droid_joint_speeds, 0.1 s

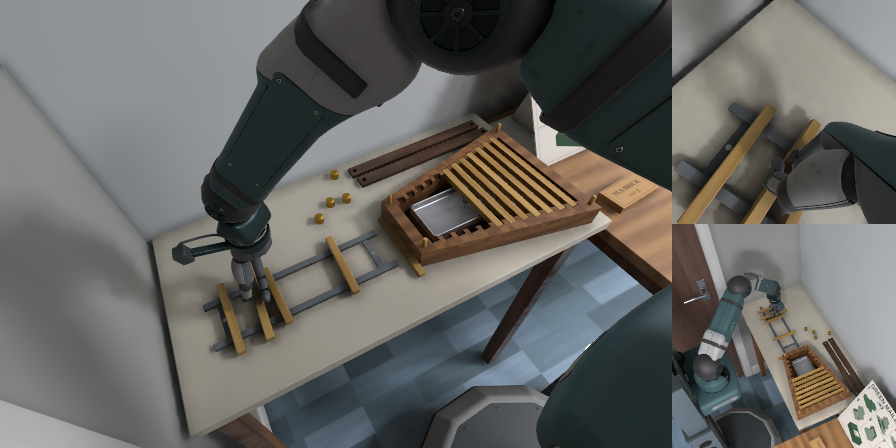R joints -37 58 83 35 47, 489 364 28, -55 14 -82, 81 -13 -57, 0, tips 36 62 106, 20 42 64, 5 41 112. Torso joints 686. Base. Camera 142 357 594, 58 -25 -78, -49 -87 -9

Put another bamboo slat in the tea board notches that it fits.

[0.00, 0.06, -0.01, -0.07, 0.03, 1.00, 0.000, 0.000, 0.000, 0.000, 0.000, 0.000, 0.000, 0.000, 0.000, 0.000, 0.000, 0.000, 0.00]
